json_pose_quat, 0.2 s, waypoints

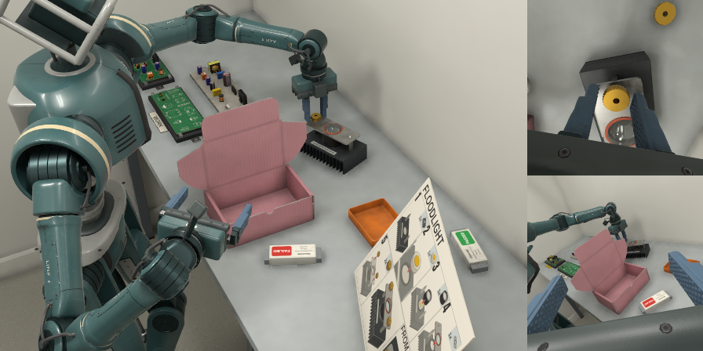R 348 -296 393, 23 97 -12, 96 -25 -12, 110. L 498 412 108, 0 -2 -100, 90 43 0, 35. Base. Camera 576 -1331 1267, -10 78 -61, 99 8 -7
{"right": {"position": [0.348, -0.296, 0.393], "rotation": [0.442, -0.615, -0.426, -0.495], "gripper": 0.110}, "left": {"position": [0.498, 0.412, 0.108], "rotation": [0.007, 0.536, 0.844, -0.008], "gripper": 0.035}, "base": [0.000, 0.000, 0.000]}

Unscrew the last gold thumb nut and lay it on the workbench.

{"right": {"position": [0.349, -0.296, 0.393]}, "left": {"position": [0.499, 0.412, 0.108], "rotation": [0.007, 0.850, 0.526, -0.003]}, "base": [-0.001, 0.000, 0.000]}
